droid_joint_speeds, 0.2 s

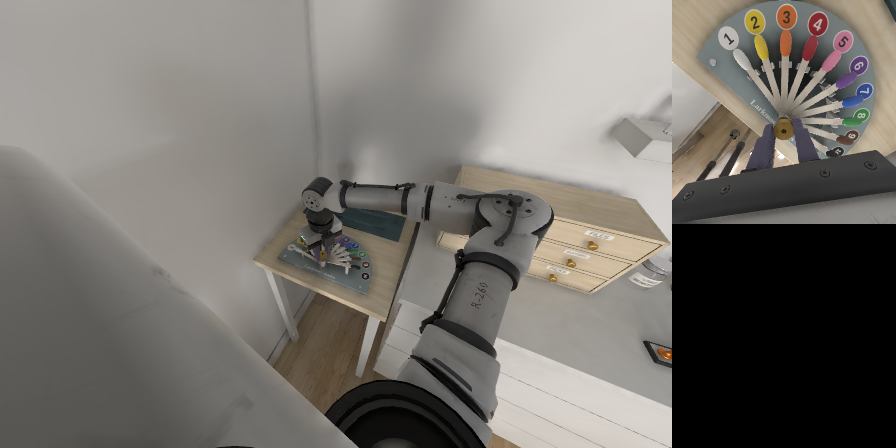R joints 10 102 -99 112 98 -77 -149, 567 326 876, 0 1 -100, 93 -36 0, 26. Torso joints 622. Camera 237 47 1418, 59 41 -70, 57 -82 0

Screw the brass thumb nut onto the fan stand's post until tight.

[-0.01, -0.02, -0.02, 0.00, -0.03, 0.01, 0.01, 1.00, 0.000]
